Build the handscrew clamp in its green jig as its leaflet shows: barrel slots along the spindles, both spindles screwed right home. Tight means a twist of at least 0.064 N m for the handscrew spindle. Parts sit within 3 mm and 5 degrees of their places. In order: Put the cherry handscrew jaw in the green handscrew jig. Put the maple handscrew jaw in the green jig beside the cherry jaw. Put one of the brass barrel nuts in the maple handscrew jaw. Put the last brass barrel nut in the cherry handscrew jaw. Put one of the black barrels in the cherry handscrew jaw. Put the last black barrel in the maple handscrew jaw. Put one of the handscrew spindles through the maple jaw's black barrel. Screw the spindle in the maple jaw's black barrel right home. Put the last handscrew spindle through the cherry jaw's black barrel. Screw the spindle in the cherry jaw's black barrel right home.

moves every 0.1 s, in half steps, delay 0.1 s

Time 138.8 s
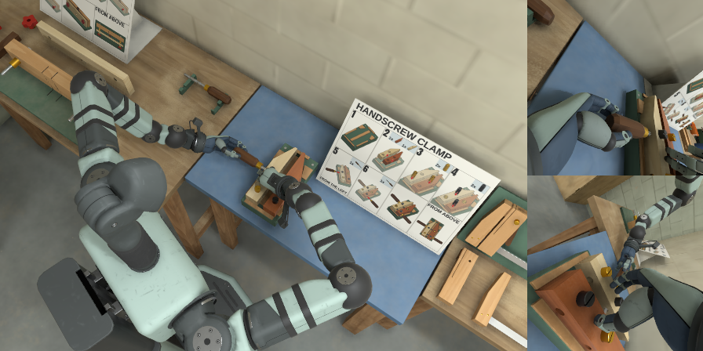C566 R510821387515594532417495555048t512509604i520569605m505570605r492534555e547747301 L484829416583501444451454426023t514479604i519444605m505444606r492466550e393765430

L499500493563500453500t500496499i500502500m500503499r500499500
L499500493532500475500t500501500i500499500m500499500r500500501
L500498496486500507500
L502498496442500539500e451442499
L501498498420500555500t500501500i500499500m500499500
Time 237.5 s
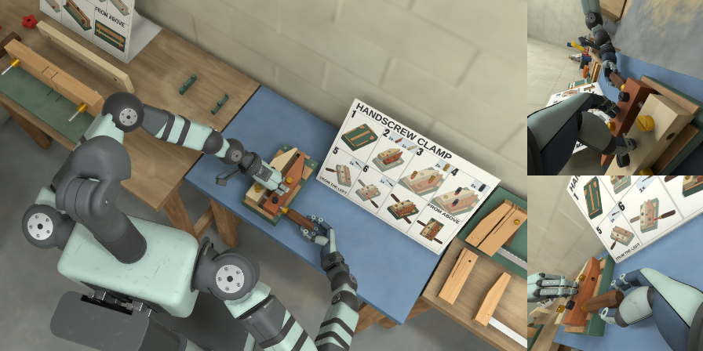C566 R533828360417500556546557568025t512521604i520558606m505559605r492534555e536781258 L510820388523594526417505556048t513491605i520430605m506430605r492466555e424732393

R497500501406500562500t501511497i499494498m500495498 Lt502500500
R497500501406500564500t501507499m500495499
R497500501406502564500t501508499i499493499r500500498
R497498501408502563500t501508498i499493499r500500498
R496498500408500563500t501511498r500500498 Li499500500
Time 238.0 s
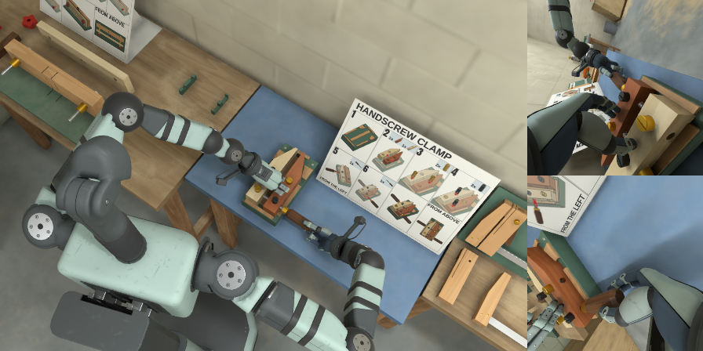C566 R533829360418501557496600493023t513521604i520557605m505557605r492534552e554768278 L510820388523594526418505556048t513491605i520431605m506430605r492466555e424732393

R496498500408500563500t501512497i499493498m500495498r500500498 Lt502500499
R496500498411500562500r500500498
R494500498414498559500t501511497m500496498
R496500500436498544500t500505499i499497500m500499500
R496498500465500522500t500501500i500501500m500501500r500500501
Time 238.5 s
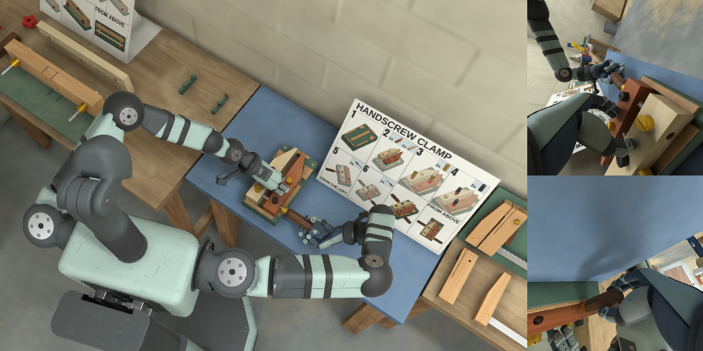C566 R533829360417501556453553429023t512521604i520557605m506557605r492534549e561762317 L510820388523594525418505557048t513491604i520430605m506430605r492466555e424732393

R496498498488500508500t501500500i500501500m500501500
Rt501499500i500501500m500501500 Lt501500501
Ri500501500m500501500 Li501501500
R496498498500500500500t500498500i500502500m500502500
Rt500495500i500506500m500506500r500500501 Li501500500
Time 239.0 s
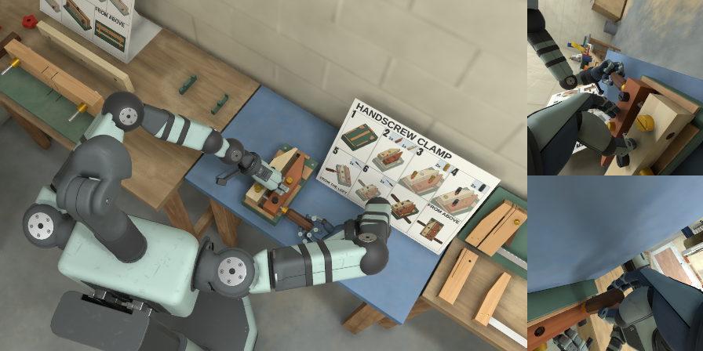C566 R533828360417501556451547427027t512519605i521559606m506559605r492534550e560761321 L510820388523594526418505556048t513491604i520431605m506430605r492466555e424732393

Rt500494500r500500503
Rt500496500r500500504
R496500498503500499500t500499500i499501500
R495500496524500484500r500500502
R497500497554498464500 Li501500500
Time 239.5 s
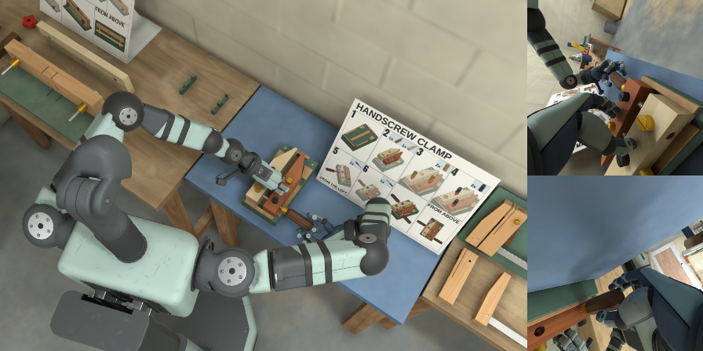C566 R533829360417501556453554430037t512514605i520564606m506564605r492534554e561762316 L510820388523594526418505556048t513491605i520430605m506430605r492466555e424731393

R502498496574500449500r500500501
R500496500586502441500
R499496502590502436500e459532357
R497498501590500436500
R497500501592500437500
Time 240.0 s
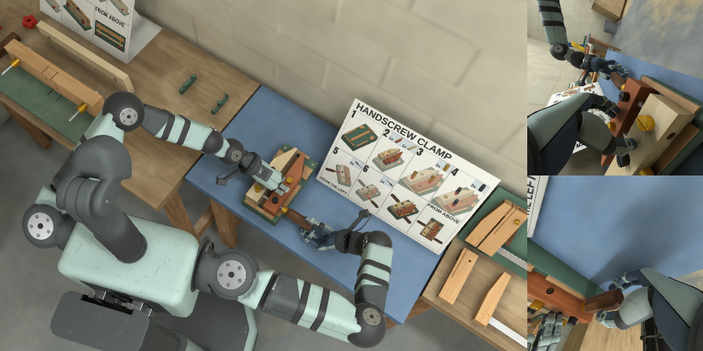C566 R533828360417501556497600495037t512515605i520564606m506564605r492534555e553768278 L510820388523594526417505556048t513491605i520431605m506430605r492466555e424731393

R499500497592500437500 Li501500501
R499498497593500435500 Lt501500500
R499500497592500437500e430552435
R501502498592500437500t500503500i500496500m500498501
R502502496592500437500t500505500i500494500m500496501 Li501500500
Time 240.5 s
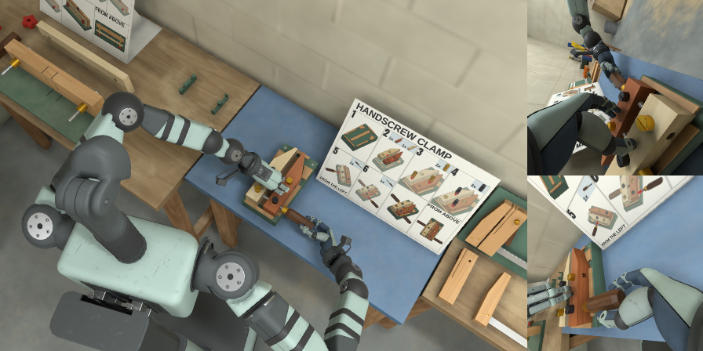C566 R533828360417501556547556569036t512515605i520563606m506564605r492534555e536781258 L510820388523594526417505556048t513491605i520430606m506430605r492466555e424732393

R499500497581500443500t500505500i500494500m500495500
R496500498552502464500t500505500i500495500m500494500
R496500498509500493500t500504500m500495500e491514501 Li501500499
R498500499457500530500t500503499i500498499m500498499
R496498498423500554500t501507498i500495498m500497498r500500498
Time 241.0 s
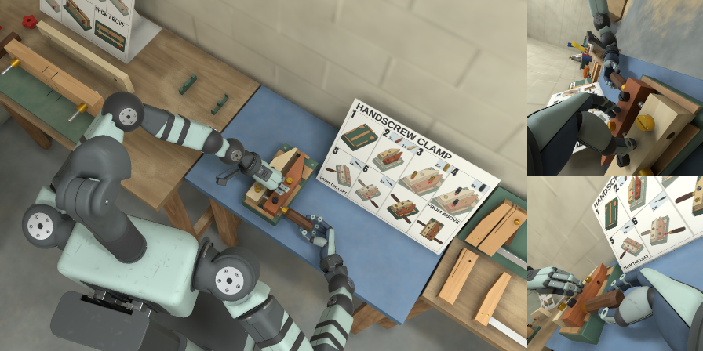C566 R533828360417501556554528579025t512520605i520557606m506558606r492534555e532787257 L510820388523594526417505556048t513491604i520431605m506430605r492466555e424732393

R496498498409500561500t502512497i499493498m499495498
R498500499408500563500r500500497e562442539
R498500499408502563500i499492498m500494498
R498500499408502563500r500500498
R497500501406500564500t501511497r500500498 Li500500501
